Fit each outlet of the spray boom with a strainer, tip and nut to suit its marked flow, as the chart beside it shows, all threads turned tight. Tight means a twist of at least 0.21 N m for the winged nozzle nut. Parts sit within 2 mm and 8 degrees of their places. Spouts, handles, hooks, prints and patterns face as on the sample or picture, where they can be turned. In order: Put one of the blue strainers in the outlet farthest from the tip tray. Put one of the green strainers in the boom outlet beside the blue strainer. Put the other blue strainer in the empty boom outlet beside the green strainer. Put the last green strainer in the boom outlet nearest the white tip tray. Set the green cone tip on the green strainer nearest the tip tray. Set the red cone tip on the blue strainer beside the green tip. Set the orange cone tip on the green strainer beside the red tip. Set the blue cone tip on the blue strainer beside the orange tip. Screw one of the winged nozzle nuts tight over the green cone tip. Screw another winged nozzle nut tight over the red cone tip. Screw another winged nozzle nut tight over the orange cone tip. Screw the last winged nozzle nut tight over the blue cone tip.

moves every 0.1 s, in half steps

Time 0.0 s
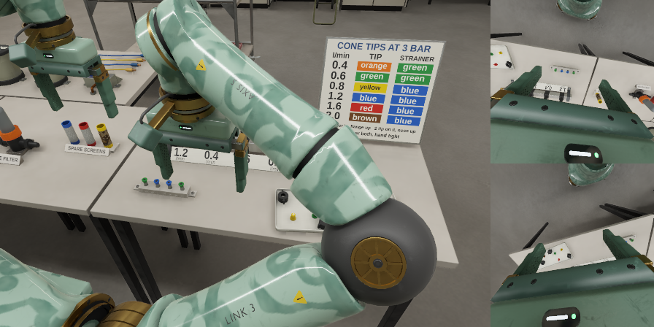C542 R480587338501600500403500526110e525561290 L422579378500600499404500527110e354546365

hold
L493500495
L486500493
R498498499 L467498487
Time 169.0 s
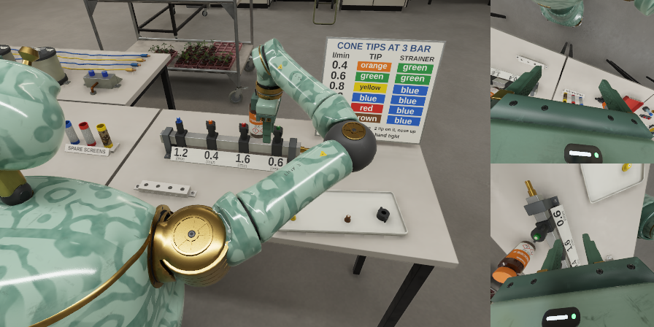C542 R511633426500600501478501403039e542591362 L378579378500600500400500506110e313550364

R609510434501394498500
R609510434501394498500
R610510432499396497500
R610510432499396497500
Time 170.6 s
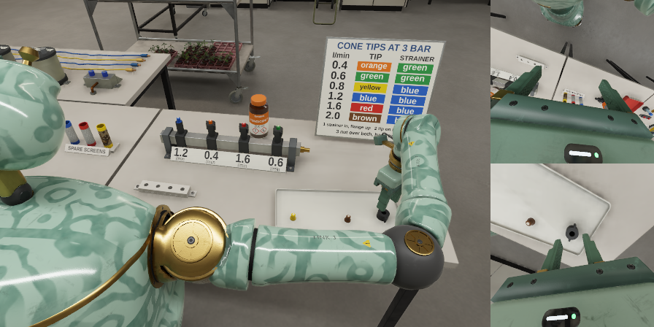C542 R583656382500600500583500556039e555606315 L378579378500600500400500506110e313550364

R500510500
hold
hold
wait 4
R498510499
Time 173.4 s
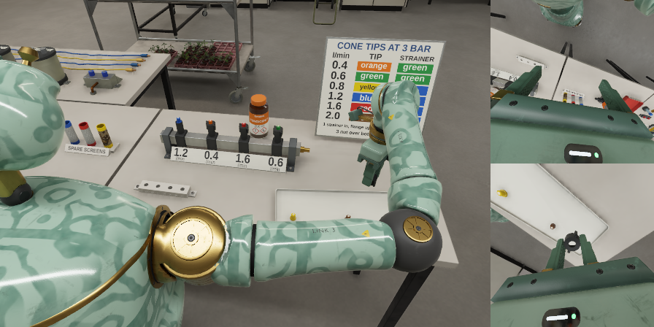C542 R568639390501600500566499575028e555602321 L378579378500600500400500506110e313550364

R389478562499442502500
R388486564499442502500
R386488563500442500500e488470567 Le500500500
R386488563502442501500
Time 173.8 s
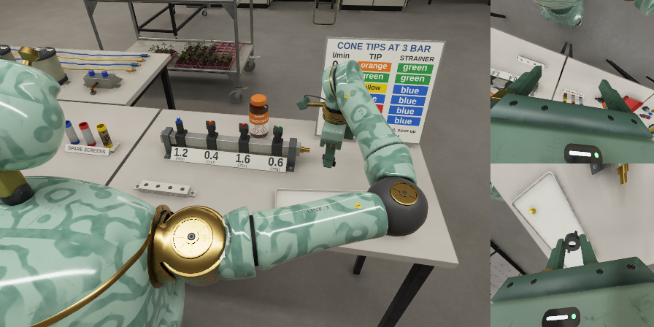C542 R545636403501600499530500595028e554597334 L379579378499600500400499506110e313550364

R388488564502442501500
R388490564501442503500
R388490564501442503500
R388488564502442501500
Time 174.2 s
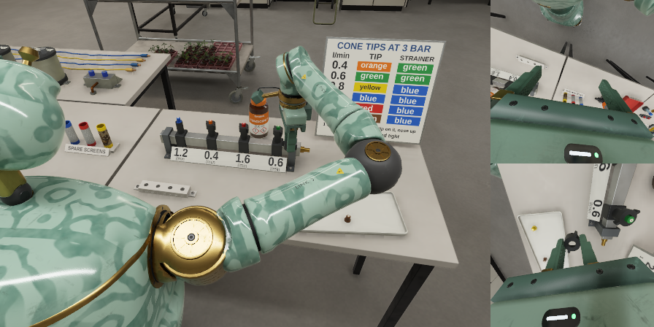C542 R521633417501600499487501599028e548591352 L379579378499600500400499506110e313550364

R386488563502442501500
R388488564502442501500
R387490565502442501500
R388490564500444500500
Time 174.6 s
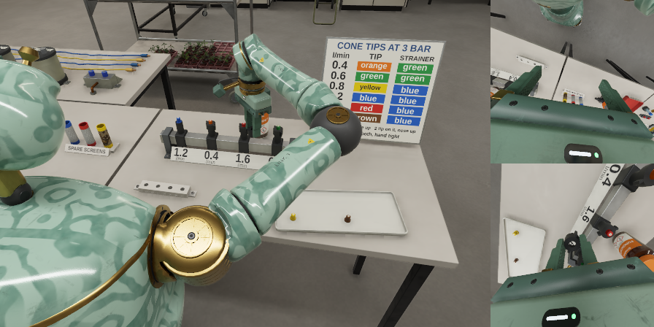C542 R497631430501600500447501585028e535586370 L378579378499600500400499506110e313550364

R388490564502444501500
R388488564502442501500
R388488564502442501500
R387488565502444501500
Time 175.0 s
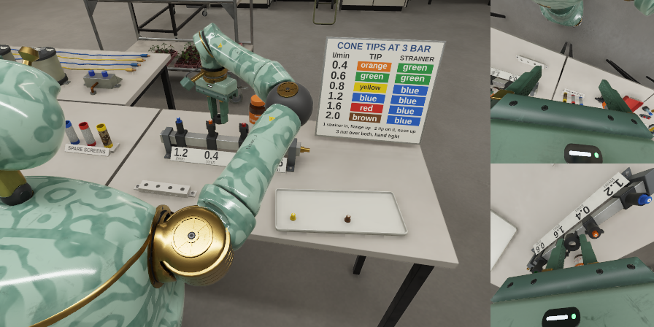C542 R474628444501600499417501556028e514582386 L379579378499600500400499506110e313550364

R391490563502450501500
R399492559503462502500
R414496550503474502500
R440498534503486499500
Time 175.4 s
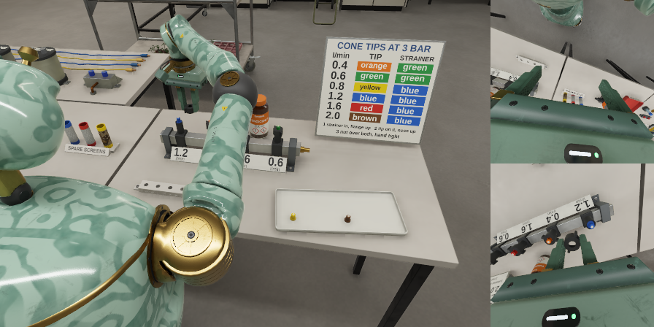C542 R453627456500600499404500529028e488581394 L378579378500600500400499506110e313550364

R464500521
R478502514502498501500
R479506510500498500500e456488497
R482504512503500499500e455472491 Le500500500
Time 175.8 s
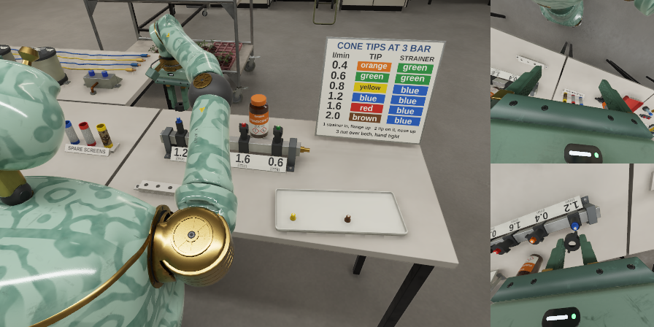C542 R447628459500600499404500527028e477581395 L378579378500600500400500506110e313550364

R489502509e471484497
R497506505502500501500e489500502
hold
R500502500
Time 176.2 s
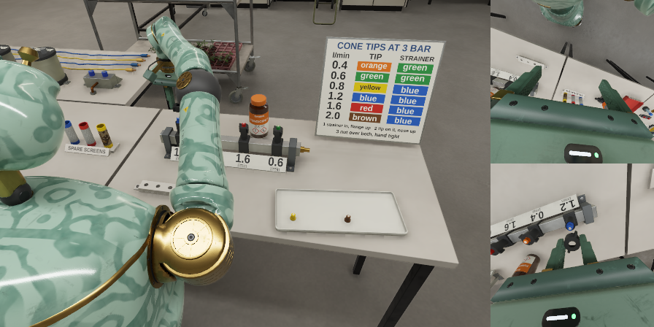C542 R445629461500600500404500527028e473579394 L378579378500600500400500506110e313550364

hold
hold
hold
hold
hold
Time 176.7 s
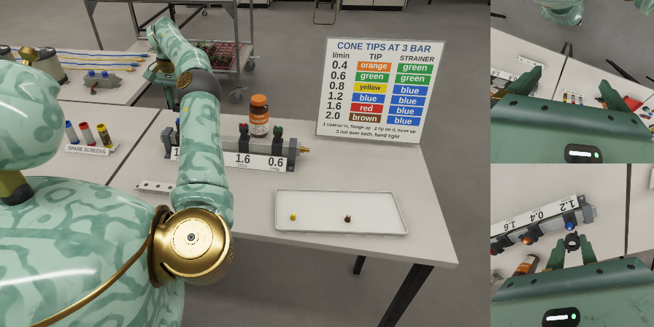C542 R445629461500600500404500527028e473579394 L378579378500600500400500506110e313550364

hold
R498502492
R497508483
R498518479
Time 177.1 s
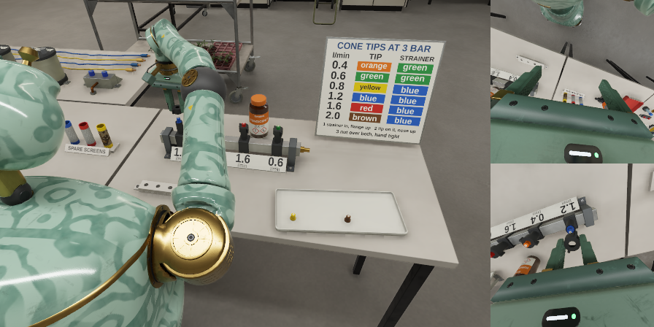C542 R444631459501600500404500526028e475578394 L378579378500600500400500506110e313550364

R498524482
R498524489
R501522496
R501520498
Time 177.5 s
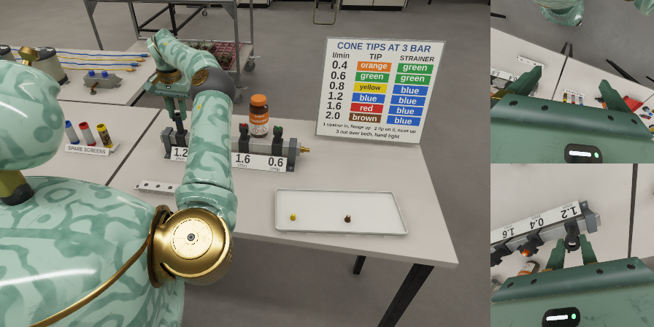C542 R444635457500600500404500526028e480578394 L378579378500600500400500506110e313550364

R501518498
R501516498
R500514500
hold
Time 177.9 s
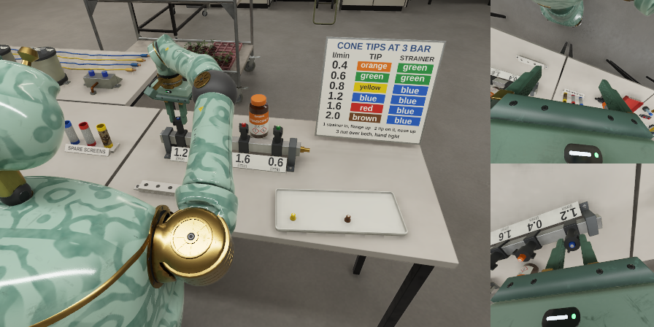C542 R444639457500600500404500526028e481580395 L378579378500600500400500506110e313550364

R503502499
hold
hold
R503500499500530500500
R503500499500562500500
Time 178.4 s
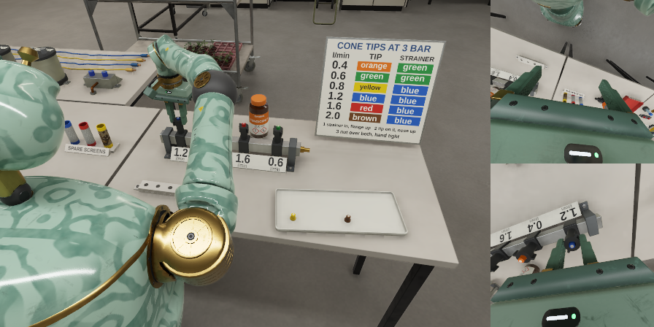C542 R444639457500600500406500534028e481580395 L378579378500600500400500506110e313550364

R503500499498592499500
R503500499498612499500
R503500499498620499500
R503500499498622499500
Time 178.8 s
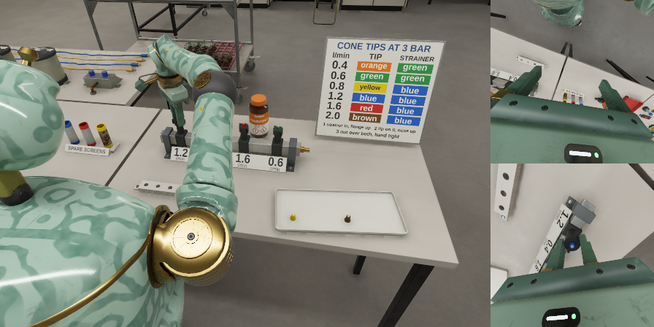C542 R444639456500600500454500589028e481580395 L378579378500600500400500506110e313550364

R501500498498622499500
R501500498498622499500
R501500498498622499500
R501500498497622501500
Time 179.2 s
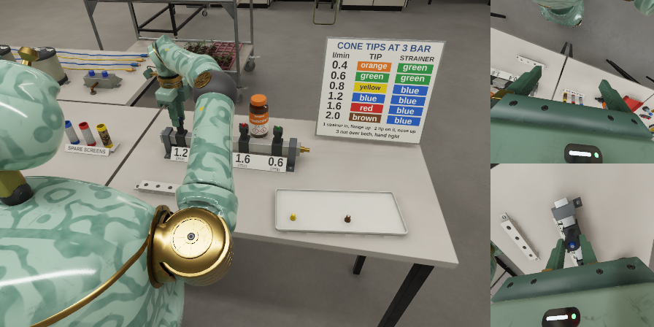C542 R444639456500600500541500591028e481580395 L378579378500600500400500506110e313550364

R501500498499622502500
R501500498499620502500
R499500497497620501500
R499500497497620501500
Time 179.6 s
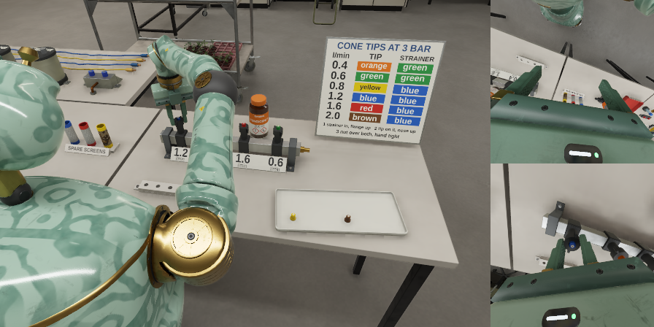C542 R444640456500600500597499526028e481580395 L378579378500600500400500506110e313550364

R499500497499620502500
R499500497500622500500
R499500497500620500500
R498500499499620502500
